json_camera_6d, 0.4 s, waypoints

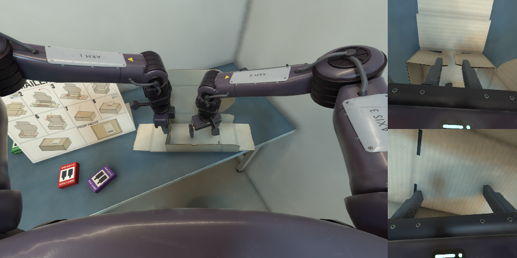R 46 9 713, -3 49 87, -93 31 -21, 110. L -114 -8 650, 1 55 83, 1 -83 55, 35. Base. Head 0 56. Camera 1412, 0 -56 -83
{"right": {"position": [0.046, 0.009, 0.713], "rotation": [0.376, 0.813, -0.444, -0.926, 0.313, -0.210], "gripper": 0.110}, "left": {"position": [-0.114, -0.008, 0.650], "rotation": [-1.000, -0.004, 0.009, 0.008, -0.835, 0.551], "gripper": 0.035}, "base": [0.000, 0.000, 0.000], "head": [-0.001, 0.979]}

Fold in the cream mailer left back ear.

{"right": {"position": [0.046, 0.013, 0.718], "rotation": [0.375, 0.813, -0.446, -0.926, 0.313, -0.210], "gripper": 0.110}, "left": {"position": [-0.114, 0.000, 0.663], "rotation": [-1.000, -0.004, -0.003, 0.002, -0.829, 0.559], "gripper": 0.038}, "base": [0.000, 0.000, 0.000], "head": [-0.002, 0.979]}
